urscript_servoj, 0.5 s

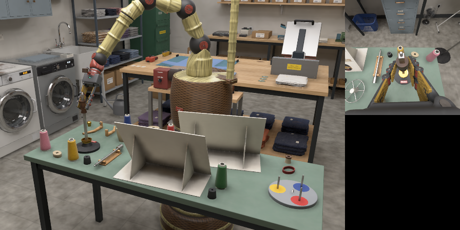R joints 27 25 42 77 74 31 64, 724 -199 248, 58 27 -77, 42 -91 0, 33. Torso joints 372. Base. Camera 1533 1287 805, -66 -67 -35, -71 70 1
servoj([0.4738, 0.4379, 0.7334, 1.3367, 1.2989, 0.5465, 1.1132])
rq_move(191)
set_torso([0.372])
set_base([0.000, 0.000, 0.0000])

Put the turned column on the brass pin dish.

servoj([0.4717, 0.5505, 0.8347, 1.2100, 1.4490, 0.5246, 0.9424])
rq_move(209)
